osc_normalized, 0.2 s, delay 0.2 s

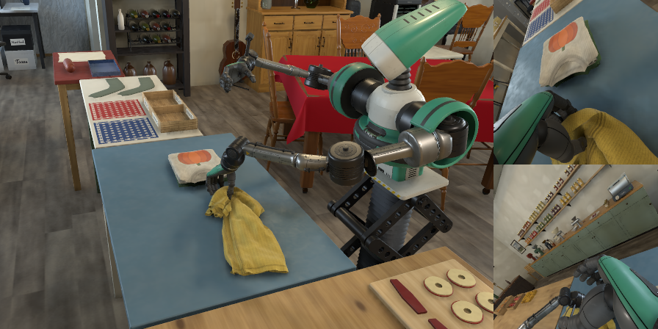R 445 -319 1182, 1 98 -18, 100 -1 0, 69, tips 15 4 124, 21 89 126, 4 89 125, -13 89 122, -27 91 109. L 551 -162 841, -5 13 -99, -29 95 14, 23, tips 14 -27 124, 21 -64 125, 4 -66 125, -12 -65 121, -27 -67 109. Base. Camera 989 1004 1596, -36 -81 -46, -92 38 4

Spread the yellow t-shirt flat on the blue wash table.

[0.000, 0.000, 0.000, 0.000, 0.000, 0.000, -0.44, 0.000, 0.000, 0.000, 0.000, 0.000, 0.000, 0.000, 0.000, 0.000, 0.000, 0.000, 0.000, 0.000, 0.000, 0.000, 0.002, -0.003, 0.001, 0.000, 0.000, 0.000, 0.07, 0.000, 0.042, 0.000, 0.000, -0.041, 0.000, 0.000, -0.042, 0.000, 0.000, -0.041, 0.001, 0.000, -0.045, 0.000, 0.000, 0.000, 0.000]
